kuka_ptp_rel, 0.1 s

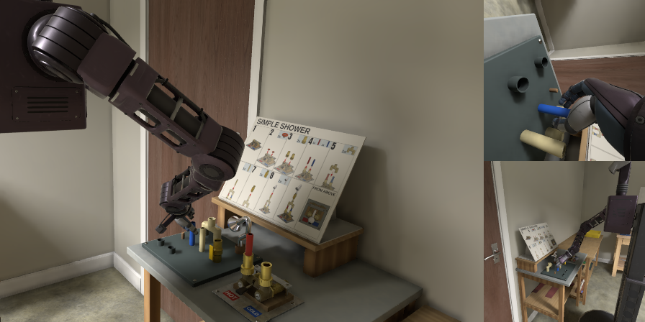R joints 55 16 -116 87 -16 -37 40, 445 76 51, 64 -5 -77, 7 100 0, 26, tips 13 20 104, 19 59 105, 5 59 105, -9 34 55, -18 32 50. Torso joints 833. Base. Camera -124 -842 513, 61 76 -23, 79 -62 6

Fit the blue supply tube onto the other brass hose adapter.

PTP_REL {A1 -0.25, A2 -0.08, A3 -0.02, A4 -0.37, A5 -0.39, A6 0.16, A7 0.27}
GRIP(26.5)
